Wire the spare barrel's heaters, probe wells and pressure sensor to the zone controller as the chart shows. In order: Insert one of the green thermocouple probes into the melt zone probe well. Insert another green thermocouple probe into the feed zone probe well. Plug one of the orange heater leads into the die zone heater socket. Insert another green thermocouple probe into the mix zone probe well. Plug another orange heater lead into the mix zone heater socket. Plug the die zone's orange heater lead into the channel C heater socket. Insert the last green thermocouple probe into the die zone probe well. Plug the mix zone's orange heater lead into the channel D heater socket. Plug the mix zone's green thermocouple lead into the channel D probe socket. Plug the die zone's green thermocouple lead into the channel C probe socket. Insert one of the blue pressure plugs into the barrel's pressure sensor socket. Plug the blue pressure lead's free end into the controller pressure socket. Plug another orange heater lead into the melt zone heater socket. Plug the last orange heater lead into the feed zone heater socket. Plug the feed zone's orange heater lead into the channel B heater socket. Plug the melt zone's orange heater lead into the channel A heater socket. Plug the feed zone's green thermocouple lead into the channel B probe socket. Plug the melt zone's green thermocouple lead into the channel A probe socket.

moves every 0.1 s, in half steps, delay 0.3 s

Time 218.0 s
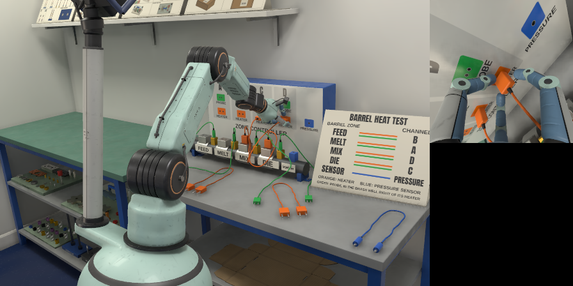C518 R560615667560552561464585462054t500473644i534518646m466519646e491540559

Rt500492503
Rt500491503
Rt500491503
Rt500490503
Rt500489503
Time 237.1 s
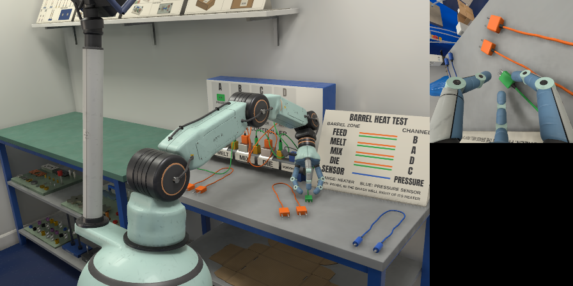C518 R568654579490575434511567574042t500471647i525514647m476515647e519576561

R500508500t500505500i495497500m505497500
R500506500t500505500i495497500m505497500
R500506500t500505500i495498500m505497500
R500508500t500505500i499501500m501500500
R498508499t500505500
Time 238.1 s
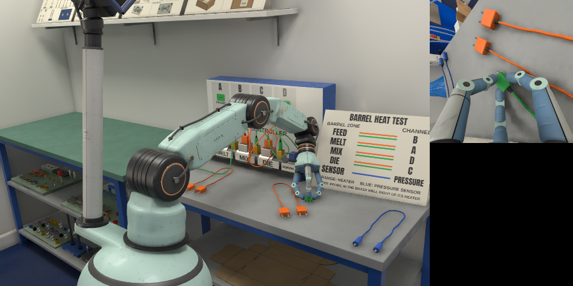C518 R568659578490575434511566574021t500485647i519508646m481507646e519577561

R501506498t500506500
Rt500502499i498502500m503502500
Rt500505497i493499498m508499498
Rt500505496i492498497m508498497
Ri491498497m508498497
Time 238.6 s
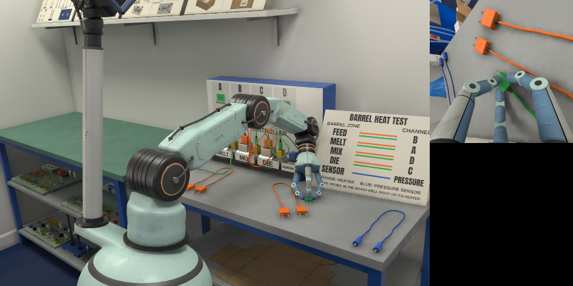C518 R568659578490575434511566574017t500491647i518508646m482507646e519577561

Rt500506497i490498497m509498497
Rt500506497i489498496m510498496
R500506500t500507496i488497495m511497495
R500504500i487496494m512496494
R500500500
R500494500
R500486500
R500480500t500504498i486496494m513496494
R500476500t500503499
R498474499i486497494m514497494
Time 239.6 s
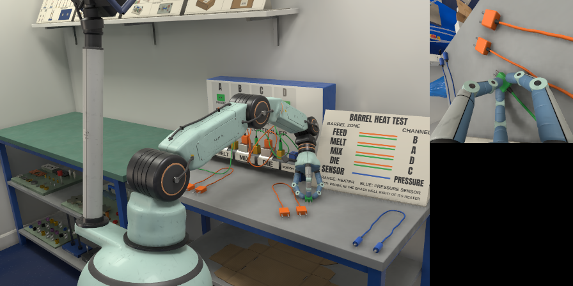C518 R568658578490575434511567574013t500495644i518507645m483507646e519576561

R500484500
R500494500
R500500500t500502499i486497494
hold
R500498500t500504498i482495492m517495492
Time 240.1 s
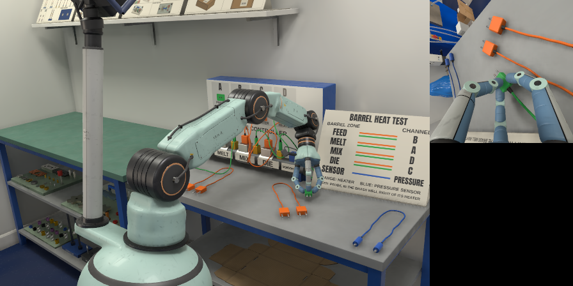C518 R568653578490575434511566574013t500495644i518508645m483507646e519573560

R497484503501498498500t500510494i475491486m524491486
R492464509504494498500t500512493i473490484m526490484
R483438520508484499500t500510494m527490484
R475418532511472502500i473490483m528490483
R464412545515456505500t500508495
R454414553518444507500t500508496i473491483m528491483
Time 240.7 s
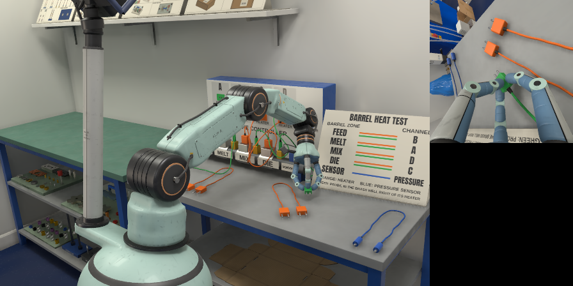C518 R567648579493576436509565576010t500498643i517507645m483507645e516565559

R449420559518434507500i472491483
R451430563516430509500t500507496
R451438566515428507500
R453444567515426505500
R453450567511426502500i472491482m529492482
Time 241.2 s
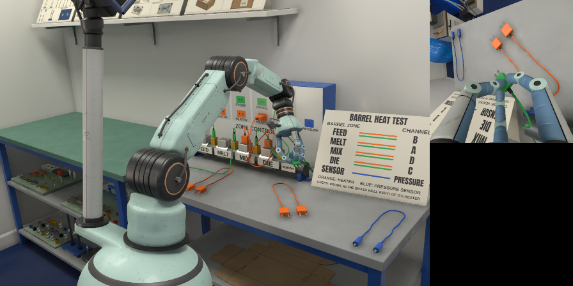C518 R557626593517585450467552579010t500498643i517508645m483507645e499541555

R454454566510426501500
R457456569510426498500
R458458570508426497500t500506497i472492483m528492483
R459460573507426492500t500505497
R460464577506426490500
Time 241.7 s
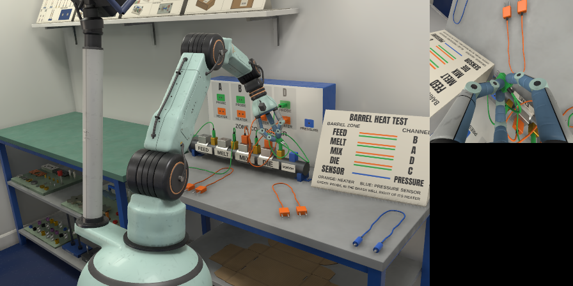C518 R545612613539590481421544543010t500498643i517508645m483507645e485527548

R462466581505426485500m529492482
R463468587504428483500
R466470595506430481500t500504498m529493482
R472474600505434478500
R478480605505440475500
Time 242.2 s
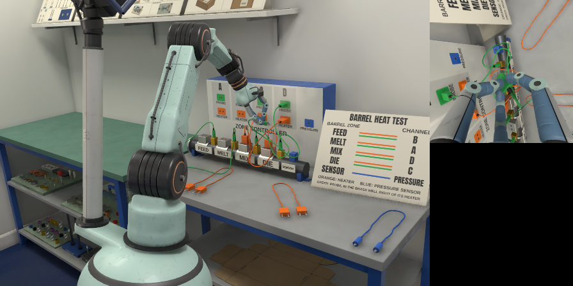C518 R534601635549586516415551485010t500498643i517508645m483507645e479522545

R487486607507448477500i471493482
R501496603510460479500t500503498
R513504598510472482500
R522512582510486488500t500503499
R528516566511496494500t500502499
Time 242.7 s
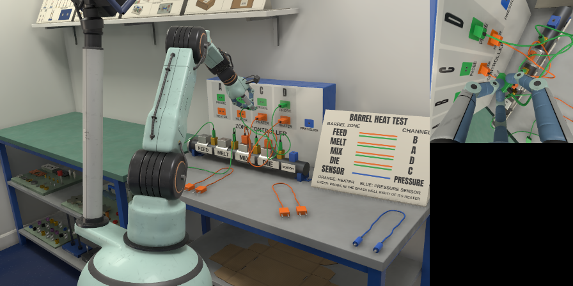C518 R528595663548574547447567448010t500497643i517508645m483507645e478528553

R526514543
R520512525506502500500
R511506512m530494482
R505502504501502498500
hold
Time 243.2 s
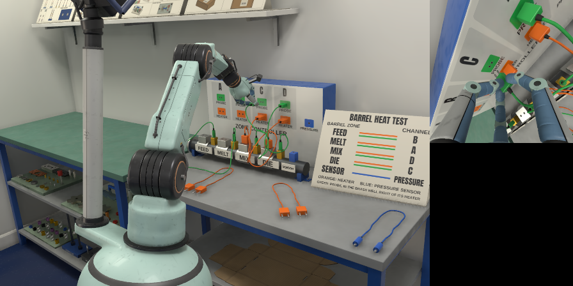C518 R533598681548567556458574448011t500497643i517508645m483507645e481540563

hold
R506500502502500501500i470493481
R510498506
R514500512503500500500
R514500515503500500500
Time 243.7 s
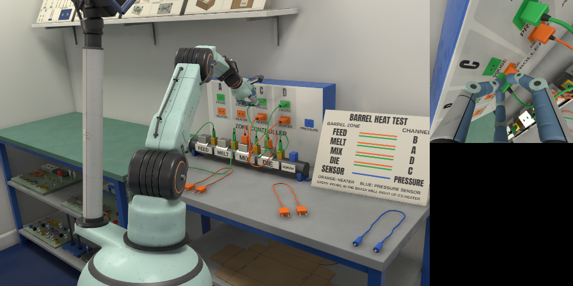C518 R534598682549566557458575449011t500497643i517508645m483507645e481541564

R511500512
R509500508m530494481
R505500504
Rt500502500
hold
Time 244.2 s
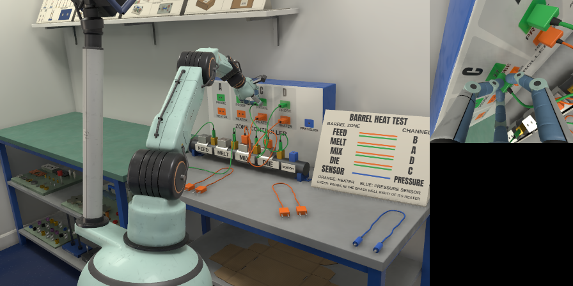C518 R537598685549566558457576450011t500497643i517508645m483507645e483544566

hold
R506504508
R511506515
R516506519
R516506519
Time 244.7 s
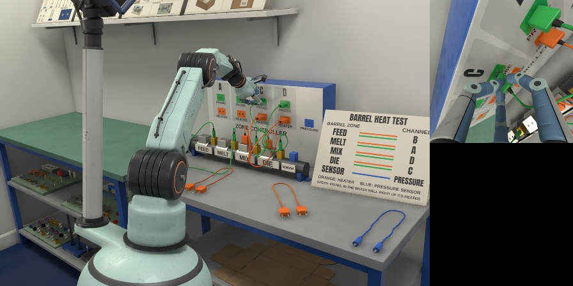C518 R538598685549565558457576450010t500497644i517508645m483508645e483544566

R515506516m530492482
hold
R505506504t500510492i477486486m524486486
R502506501
Ri477487486
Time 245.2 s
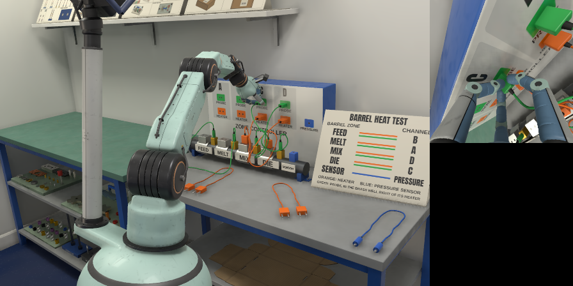C518 R540598688549566557457575450011t500499643i516510645m483510645e484549569

R503504503t500510493m524489486
hold
Ri476489487m525489486
R503504503
R500504500
R498504499
R500504500
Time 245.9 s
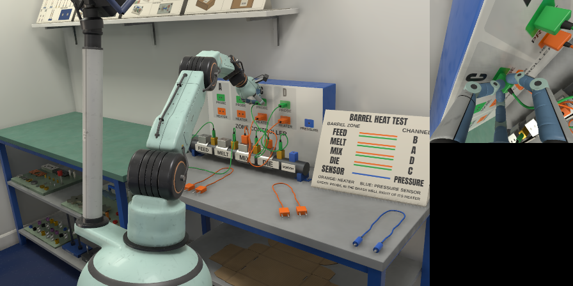C518 R539598688549565558457576451010t500499642i517508645m483508645e484547568

R502504501t500507496i481492490m520492490
R503504503t500503498i493497497m507497497
Rt500499500i501501500m499501500
Rt500497500i503502500m497502500
Rt500495501i504502500m496502500
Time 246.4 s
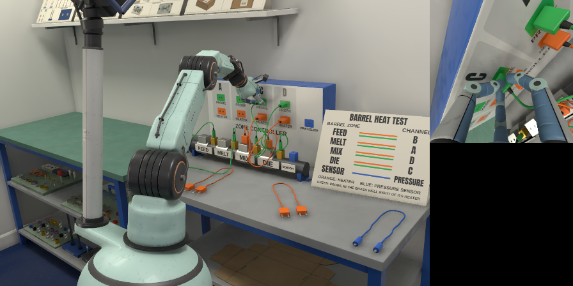C518 R539598687549565558457576451010t500499642i517508646m482508646e484547568

Rt500479503i511508500m489508500
Rt500473504i509507501
Rt500477503i503504501m497504501
Rt500486503i498500500m502500500
Rt500486504
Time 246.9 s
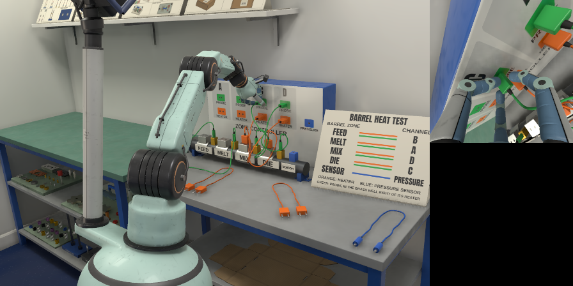C518 R540599688549565558457576450032t500485644i525513646m475513646e484547568

Rt500486505m502499500
Rt500484505
Rt500483505
Rt500482505
Rt500480505
R505496504t500479506
R500492500t500478506
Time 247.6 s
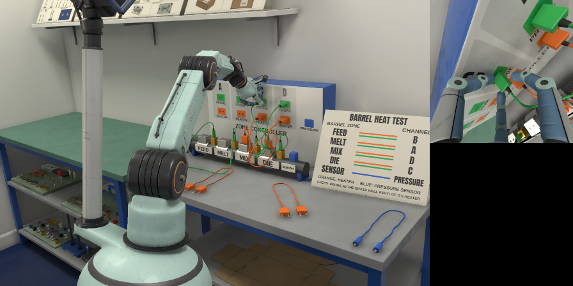C518 R539599687549566558457576450037t500478644i525514646m475514647e483547568

R495484493t500477506
R486470483t500478505
R475458468
R462452449497500503500
R455456430495500506500t500507499
R455468411494504510500t500515497
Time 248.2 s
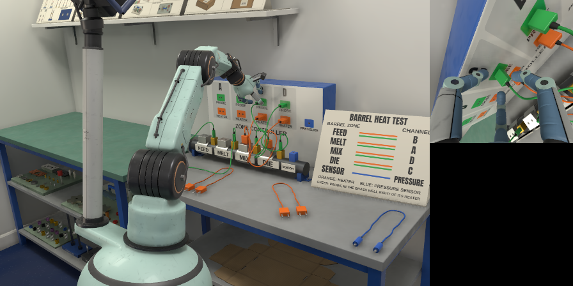C518 R536595684549565558457576451049t500461649i525514646m475514647e482542565

R461480398496512517500t500514497m501500500
R476490390502524525500t500508497i496498499m504498499
R488498385505536534500t500508497i491494497m510495497
R501504382508546536500t500503499i498499500m503499499
R508508383510554538500t500500501i503502501m497502501
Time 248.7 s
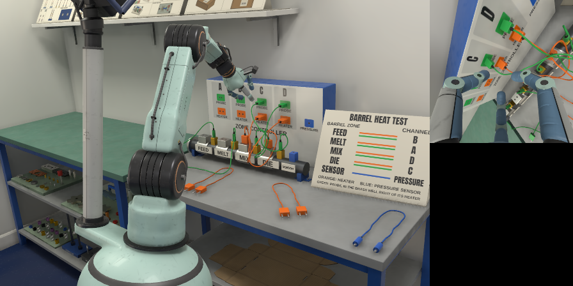C518 R525586658545572553444569454041t500469647i524514646m476514646e476520543

R516512387511560539500i505503502
R521516389514564539500t500500501
R526518399516568537500
R528518403515570534500
R530520407515570531500
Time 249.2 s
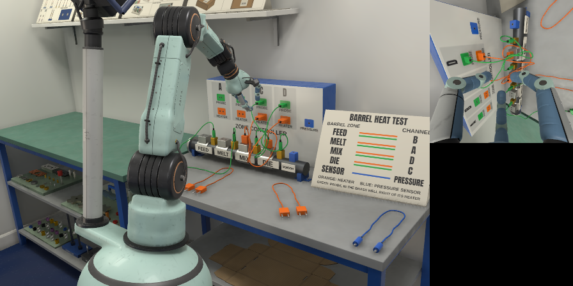C518 R528589627542581540412547499039t500472647i524514646m477514646e474510523

R532520411516572530500
R533520415515572529500
R533520418515572526500
R534520421515572523500
R534522424515572523500
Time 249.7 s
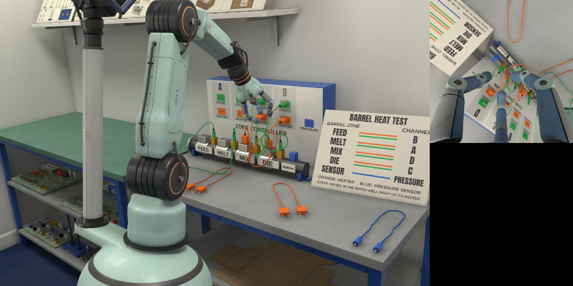C518 R535593605540587528419519556039t500473647i524514646m476514646e472507515

R533522428514572520500
R534522429513574519500t500501500i499499500m501499500
R534522429514574517500
R537524429514574517500
R536526431513574516500
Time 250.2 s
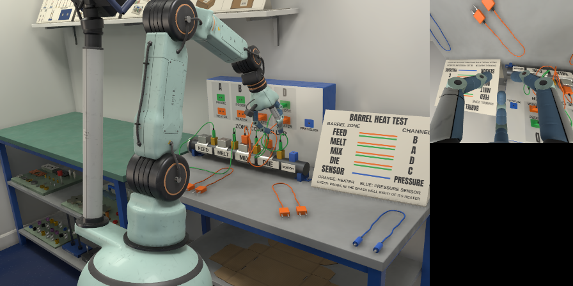C518 R544599583535592516472495596039t500473647i524514646m476514646e472506511

R537526432512574513500
R537526432511574512500
R537528432511574512500
R540530432511576512500
R542530430509574511500
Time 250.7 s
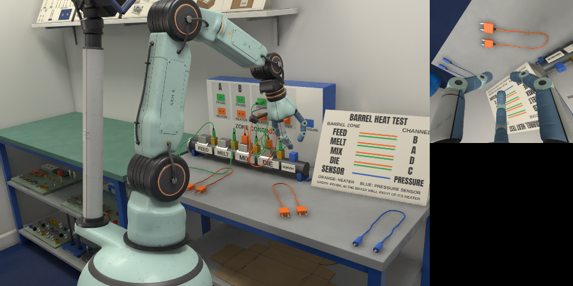C518 R554607562527596505548482586037t500473647i523513646m477513646e475507512

R542532430509576511500
R543534429508576509500
R544536427508576509500
R547538427508576509500
R550544424506574508500
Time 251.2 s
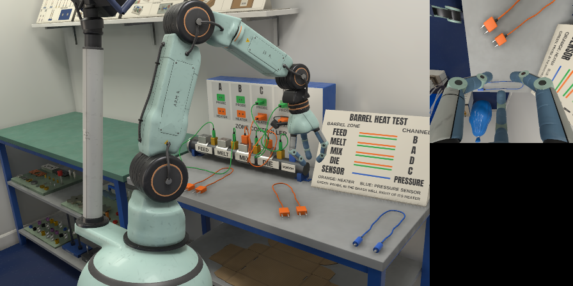C518 R565616543517598498594484531037t500473647i523513646m477513646e485510514

R551548422505572507500
R552556421505570507500
R552560421503562508500
R548562428502546507500
R539564439498530506500
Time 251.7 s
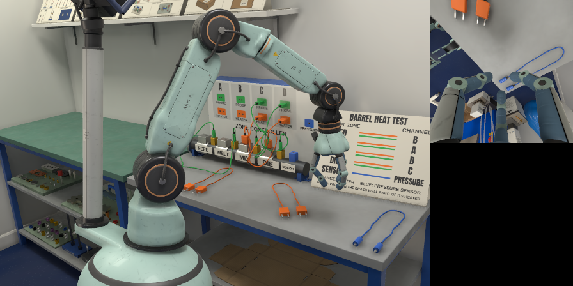C518 R578628521506600496592493462037t500473647i523513646m477513646e502517513

R530566452498518506500
R524562466498510506500
R515548479499504504500
R508534488499502504500
R502516494
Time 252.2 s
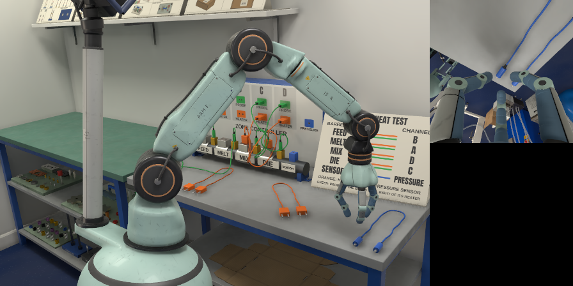C518 R588646506497600495578499438037t500474647i523513646m477513646e520530509

R501504498
hold
hold
R499512502
R497524500
R498532499498502499500
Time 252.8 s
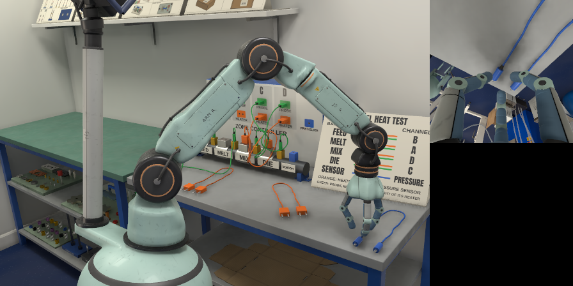C518 R589650504495600495578500437037t500474647i523513646m477513646e523533508

R498534499
R498526499
R498518499t500505500i496498500m504498500
R500510500
Rt500505500i496498500m504498500
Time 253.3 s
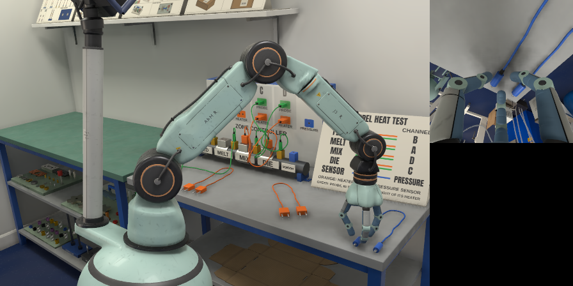C518 R588657504496600494577499436037t500474647i523513646m477513646e526536508

R500502500t500505500i496498500m504498500
R500502500t500505500i496498500m504498500
R500504500t500505500i496498500m504498500
R500504500t500500499i496498500m500499500
R500506500t500499500i496498500m499500500
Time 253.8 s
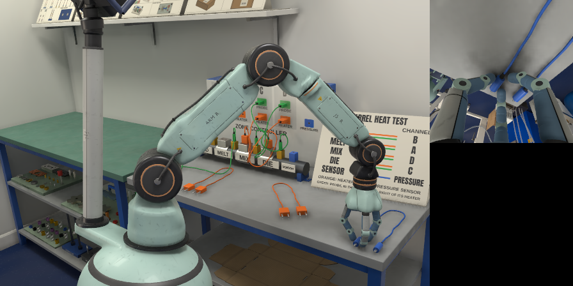C518 R588659504496600494577499436026t500480647i519511647m481511646e527537509

Ri496497500
R498508499t500507497i495497497m508495496
Rt500514493i488492492m517490491
Rt500519491i482489488m521487488
R498506499500500500500i484488489m515489491
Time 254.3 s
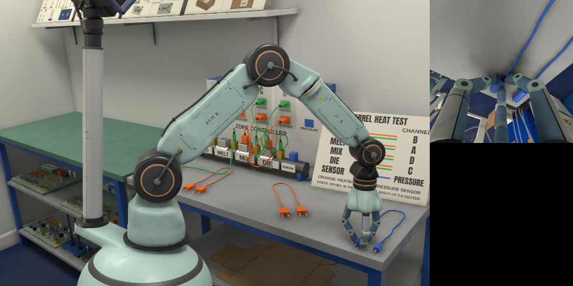C518 R589659504496600494577499437020t500481647i513508646m483510647e527537509

R500502500t500516492i486488490m508489494
R500498500t500517492i485489489m510489492
R498490499
R498482499t500512495i491492494m505492496
R500476500
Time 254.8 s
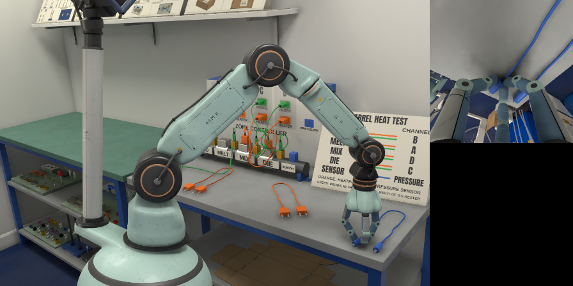C518 R588659504496600495577500436010t500484646i509508644m494508642e527537508

R500478500
R500486500t500513494
hold
hold
hold
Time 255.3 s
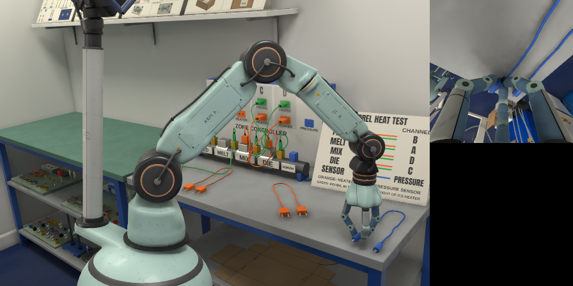C518 R588655504496600494577499437010t500483647i509508644m494508643e525534508

R500510500
R500522500t500510496i493494496m504494497
R500526500t500503499i498498499m501498499
R500522500t500499500i501500500m499501500
R500514500t500497500i503501500m497502500
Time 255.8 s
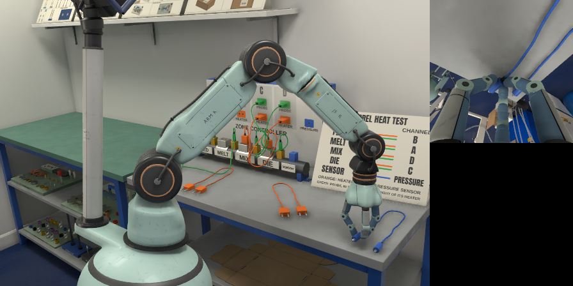C518 R588656504496600494577499437010t500483647i509508644m494508643e525535508

R500504500t500495499i504502499m495502500
R501502498t500490500i512505501m487504503
Rt500489500i512505502m486504503
R500498500t500490501i509503502m490503503
hold
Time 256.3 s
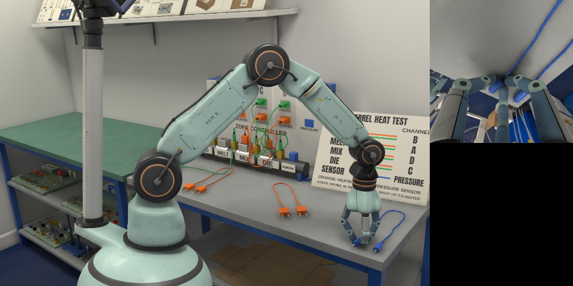C518 R588659504496600495577500437021t500478646i514510644m488511643e527537508

Rt500500501i504501501m498500501
R500498500t500504500
Rm499500500
R500498500t500504499i496498499m504497499
R500496500t500501500i499500500m499500500
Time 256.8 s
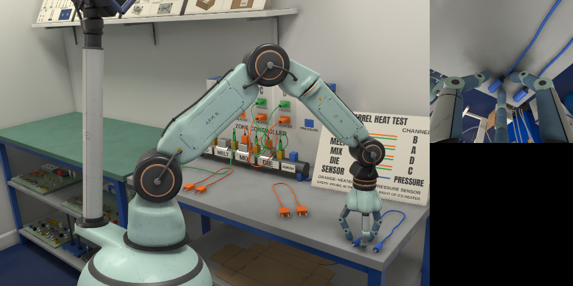C518 R588659504496600494577499437039t500471647i523513646m478513646e527537508

R500492500
R500478500
R502464501
R502460501
R499466502
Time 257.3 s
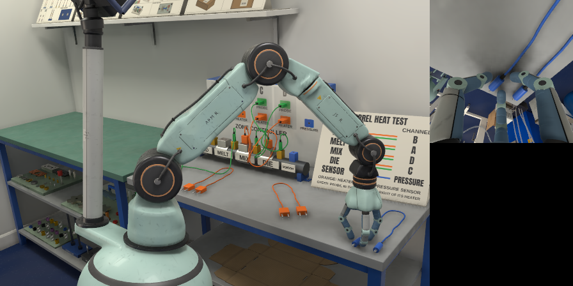C518 R588658504496600494577499437037t500473647i522513646m478513646e526536508

R499480502
hold
hold
hold
R500514497500510500500
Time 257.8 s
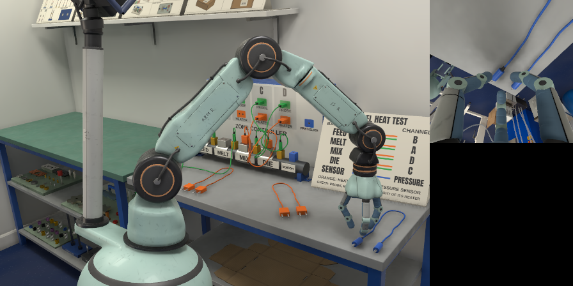C518 R588649505496600494577499437037t500473647i523513646m477513646e523532508

R500526494502518501500
R501534493502518501500
R500536494500516500500
R498530496500510500500
R498520499t500505500i497498500m504498500
R500510500
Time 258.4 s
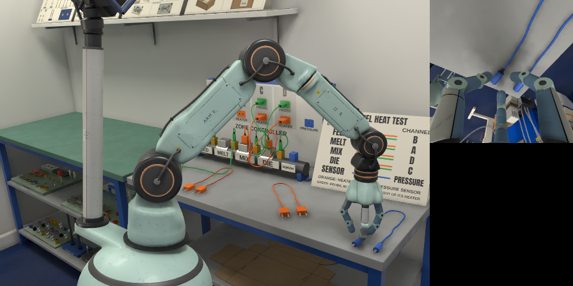C518 R588654504495600495571500429037t500473647i523513646m477513646e525534508

R500504500t500505500i496498500m504498500
R500502500t500505500i496498500m504498500
R500504500t500505500i496498500m504498500
R500504500t500505500i496498500m504498500
R500506500t500501500i497498501m500499500
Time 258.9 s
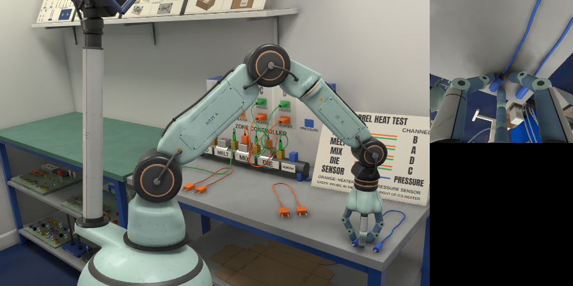C518 R588659503495600496567500426029t500478647i520512646m480511646e527537508

Rt500499500i497498501m499500500
R498508499i497498501
Ri496498500
R497510500t500502499i500500499m501499499
Rt500508497i493496496m510494496
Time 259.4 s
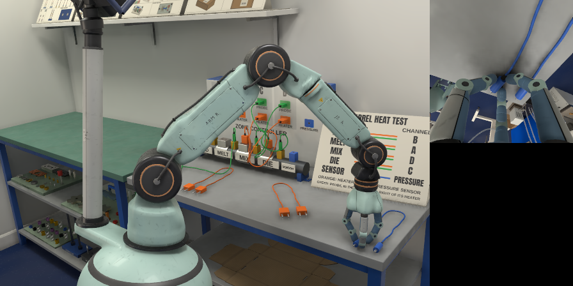C518 R589659503495600496567500426021t500481647i514508646m483511647e527537508

R498508499t500514494i486491492m517490491
R498504499t500517492i481488488m520488488
R500500497t500517491i484487488m513489491
R498492499t500517492i484488489m512490492
R500482500t500515493i488490491m508491494
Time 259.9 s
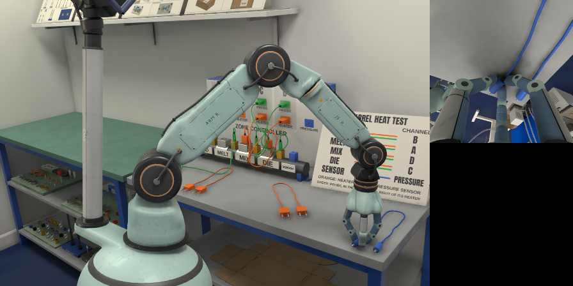C518 R588659503495600496567501426012t500483646i509508645m491508644e528537508

R500476500t500512495i491492494m505493497
R500478500
R500488500
Rt500513494i490491494m506493496
hold
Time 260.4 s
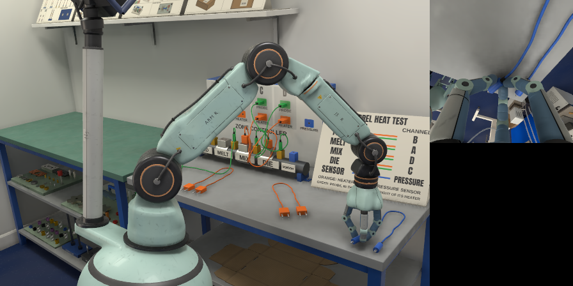C518 R588656503495600496567500426010t500483646i508508644m493508643e526535507

hold
R500510500
R500520500
R500524500t500508496i496495496m501496498
R500522500t500498499i507501500m491501502
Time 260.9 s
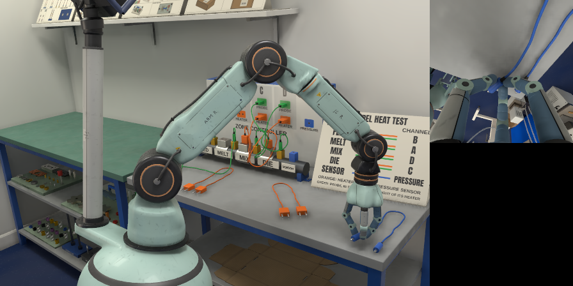C518 R588655503495600496567500426010t500483647i508508645m493508643e526535507

R500514500t500491500i514505502m485505504
R500504500t500491500i516506502m484506504
Rt500490501i513506502m488505502
R500500500t500493501i511505502m495502501
Rt500495501i509504502m499500500
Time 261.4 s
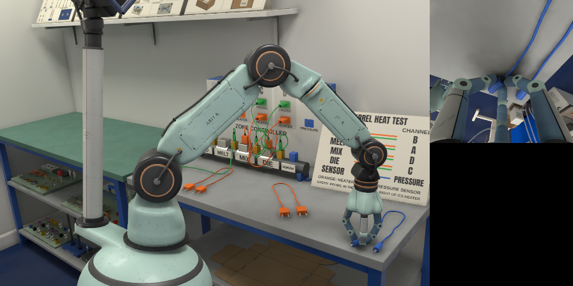C518 R588660503495600496567500426019t500481646i513509645m486509645e528537508

Rt500499500i508504502m501500500
R500500500t500502500
Rt500503500
R500500500i504502502
Ri503502502
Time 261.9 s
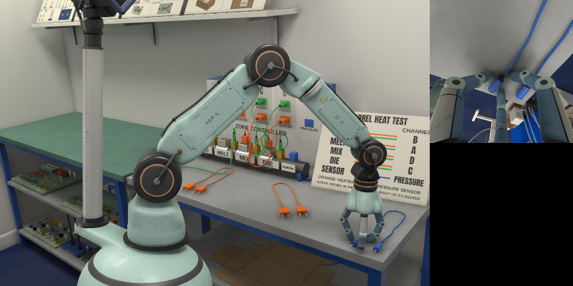C518 R588659503495600496567500426041t500471647i525514646m476514647e527537507

R500498500i502501502
R502494501i501501502
R502480501
R502464501i497499499
R500460500i496498498
R500464500
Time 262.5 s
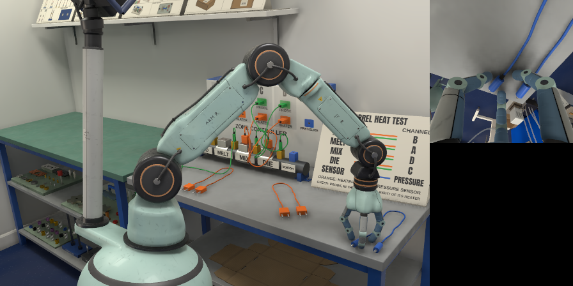C518 R588658503495600496567500426041t500473647i528516648m477514647e526536508

R500478500i498499499
hold
hold
hold
R500512497500506500500
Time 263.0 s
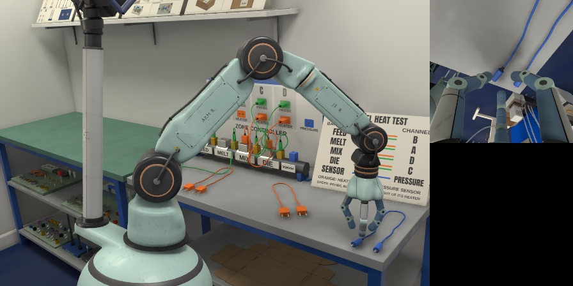C518 R588650503495600496568500426039t500473647i524514647m477514647e523532507

R498526496500510500500
R497534495500510500500
R497534495500510500500
R497528497
R500520500t500505500i496498500m504497500
